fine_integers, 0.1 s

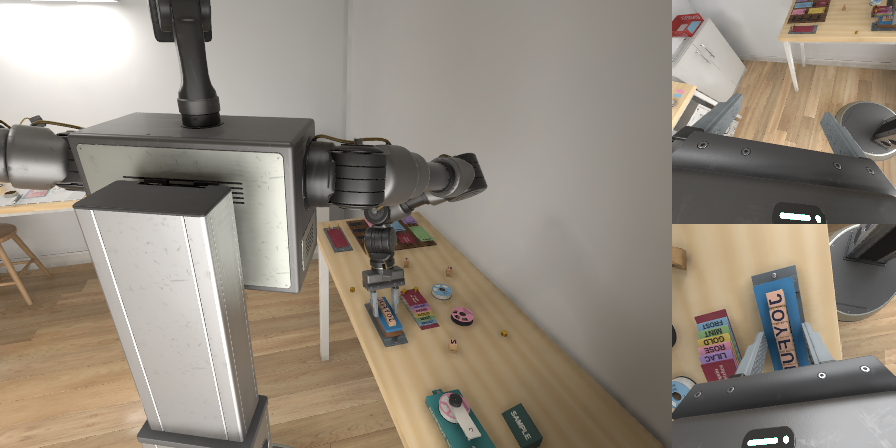R 306 -339 846, -28 -13 -95, -39 92 -1, 49. L 309 497 1219, 60 -52 -61, -80 -47 -39, 110. Base. Camera -548 -306 1561, 88 12 -46, 13 -99 1
30570,-33902,84632,5555,-27769,1024,4887,30877,49679,121872,22390,-15714,13480,11000,0,0,0

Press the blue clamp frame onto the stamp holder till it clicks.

30739,-33786,84426,5560,-27785,948,3915,30879,49732,121820,22385,-15712,13484,11000,-5,0,-5
